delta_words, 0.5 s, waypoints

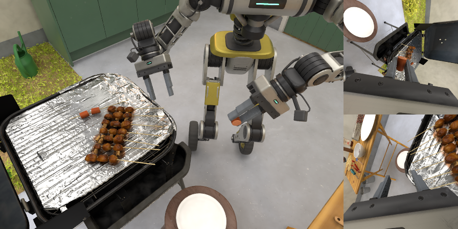R -33 552 564, 27 73 -63, -89 43 13, 56. L 172 486 406, -72 68 -13, -68 -73 1, 21. Camera 1450, 0 76 65, 100 0 0

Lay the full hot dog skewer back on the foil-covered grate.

R left 62 down 19 away 29 tipaway 15 cw 15 L left 24 up 6 near 13 tipnear 2 ccw 12 tipleft 8 close 4
